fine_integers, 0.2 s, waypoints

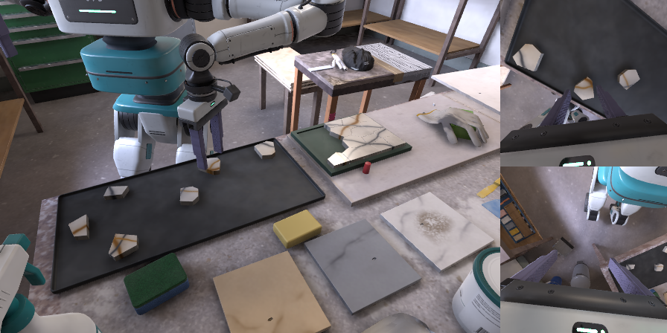R 321 -189 291, 0 0 -100, 0 100 0, 128. L 299 307 42, 0 0 -100, 97 -25 0, 64. Camera 870 540 508, -75 -17 -64, -21 98 -2
32130,-18858,29135,5,-31414,6,12800,29905,30723,4198,-24863,-19173,13,6390

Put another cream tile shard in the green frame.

32126,-18876,29138,0,-31415,7,12800,29905,30724,3098,-24864,-19177,13,6390
